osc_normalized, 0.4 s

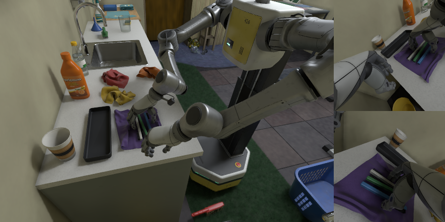R 659 198 936, 0 0 -100, 100 1 0, 71, tips 12 7 134, 25 94 136, 6 94 135, -12 95 131. L 638 398 1002, 1 -12 -99, -93 36 -6, 27, tips 15 -29 134, 25 -72 135, 7 -73 135, -12 -73 131. Base. Camera 727 755 1505, -23 -72 -66, -96 28 3

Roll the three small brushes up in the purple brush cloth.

[-0.007, 0.003, -0.002, 0.000, 0.000, 0.000, -0.15, 0.008, 0.039, 0.000, 0.000, -0.029, 0.000, 0.000, -0.032, 0.000, 0.000, -0.029, 0.000, 0.000, 0.000, 0.000, 0.000, 0.000, 0.000, 0.47, 0.000, 0.000, 0.000, 0.000, 0.000, 0.000, 0.000, 0.000, 0.000, 0.000, 0.000, 0.000, 0.000, 0.000, 0.000]
